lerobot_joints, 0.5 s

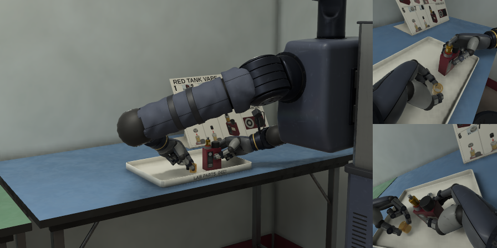R joints 43 43 -80 110 -17 -31 149, 519 -7 50, 20 88 -43, 97 -23 0, 23, tips 16 27 124, 24 65 126, 7 66 125, -10 43 56, -22 42 51. L joints 60 47 -80 88 117 -44 -12, 508 99 38, -42 -47 -78, -75 66 0, 10, tips 16 -29 124, 15 -63 125, 7 -45 62, -10 -43 56, -22 -42 51. Torso joints 629. Base. Camera -810 1141 532, 77 -60 -21, -62 -79 -2
{"right_j1.pos": 42.9, "right_j2.pos": 43.1, "right_j3.pos": -80.0, "right_j4.pos": 110.2, "right_j5.pos": -16.6, "right_j6.pos": -31.0, "right_j7.pos": 149.1, "right_grip.pos": 24, "right_thumb_x.pos": 16.1, "right_thumb_y.pos": 27.3, "right_thumb_z.pos": 124.2, "right_index_x.pos": 24.1, "right_index_y.pos": 64.9, "right_index_z.pos": 125.8, "right_middle_x.pos": 7.2, "right_middle_y.pos": 65.5, "right_middle_z.pos": 124.7, "right_ring_x.pos": -9.8, "right_ring_y.pos": 43.0, "right_ring_z.pos": 56.0, "right_little_x.pos": -21.8, "right_little_y.pos": 42.0, "right_little_z.pos": 50.6, "left_j1.pos": 60.5, "left_j2.pos": 47.2, "left_j3.pos": -80.2, "left_j4.pos": 88.0, "left_j5.pos": 117.2, "left_j6.pos": -43.7, "left_j7.pos": -11.5, "left_grip.pos": 11, "left_thumb_x.pos": 15.6, "left_thumb_y.pos": -28.7, "left_thumb_z.pos": 124.1, "left_index_x.pos": 15.4, "left_index_y.pos": -62.8, "left_index_z.pos": 125.1, "left_middle_x.pos": 6.7, "left_middle_y.pos": -45.4, "left_middle_z.pos": 62.3, "left_ring_x.pos": -10.5, "left_ring_y.pos": -42.5, "left_ring_z.pos": 55.6, "left_little_x.pos": -22.0, "left_little_y.pos": -42.1, "left_little_z.pos": 50.8, "t1.pos": 628.8, "forward.pos": 0.0, "left.pos": 0.0, "turn_left.pos": 0.0}

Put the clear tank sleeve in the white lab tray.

{"right_j1.pos": 43.0, "right_j2.pos": 43.1, "right_j3.pos": -80.0, "right_j4.pos": 110.2, "right_j5.pos": -16.6, "right_j6.pos": -31.0, "right_j7.pos": 149.1, "right_grip.pos": 8, "right_thumb_x.pos": 20.3, "right_thumb_y.pos": 58.4, "right_thumb_z.pos": 112.2, "right_index_x.pos": 21.4, "right_index_y.pos": 47.0, "right_index_z.pos": 119.7, "right_middle_x.pos": 5.8, "right_middle_y.pos": 52.6, "right_middle_z.pos": 119.6, "right_ring_x.pos": -10.1, "right_ring_y.pos": 42.4, "right_ring_z.pos": 55.8, "right_little_x.pos": -21.1, "right_little_y.pos": 41.2, "right_little_z.pos": 51.3, "left_j1.pos": 59.1, "left_j2.pos": 46.5, "left_j3.pos": -79.9, "left_j4.pos": 86.8, "left_j5.pos": 117.0, "left_j6.pos": -43.1, "left_j7.pos": -13.2, "left_grip.pos": 12, "left_thumb_x.pos": 15.8, "left_thumb_y.pos": -27.0, "left_thumb_z.pos": 124.2, "left_index_x.pos": 15.3, "left_index_y.pos": -64.5, "left_index_z.pos": 125.2, "left_middle_x.pos": 6.7, "left_middle_y.pos": -45.4, "left_middle_z.pos": 62.2, "left_ring_x.pos": -10.7, "left_ring_y.pos": -42.8, "left_ring_z.pos": 55.3, "left_little_x.pos": -21.2, "left_little_y.pos": -41.3, "left_little_z.pos": 51.4, "t1.pos": 628.8, "forward.pos": 0.0, "left.pos": 0.0, "turn_left.pos": 0.0}
